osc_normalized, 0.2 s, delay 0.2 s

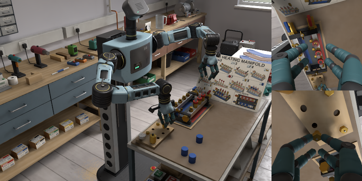R 408 -171 83, 7 12 -99, -86 50 0, 14, tips 19 -15 131, 19 16 131, -19 11 130, -19 -10 130. L 462 198 229, -1 0 -100, 97 -26 0, 37, tips 19 27 131, 19 -27 131, -19 -26 131, -19 27 131. Base. Camera 996 -1211 889, -54 71 -46, 80 60 -2

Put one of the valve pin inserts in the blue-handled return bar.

[-0.056, 0.331, 0.033, 0.000, 0.000, 0.000, 1.00, 0.000, 0.000, 0.000, 0.000, -0.011, -0.001, 0.000, -0.010, -0.001, 0.000, 0.010, -0.005, 0.001, 0.002, -0.001, 0.000, 0.000, 0.000, 0.33, 0.000, 0.000, 0.000, 0.000, 0.000, 0.000, 0.000, 0.000, 0.000, 0.000, 0.000, 0.000, 0.000, 0.000, 0.000]
